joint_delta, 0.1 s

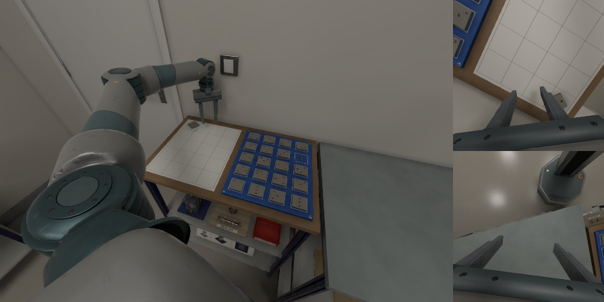R joints -31 135 29 114 123 -68 40, 519 -343 251, 0 0 -100, 0 100 0, 128. L joints 87 68 -92 69 -89 84 -116, 602 649 62, 0 0 -100, -89 46 0, 58. Torso joints 729. Base. Head 44 44. Camera 114 58 578, 51 49 -70, 69 -72 0

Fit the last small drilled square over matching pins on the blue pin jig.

L487526506444506494512500 B500500500
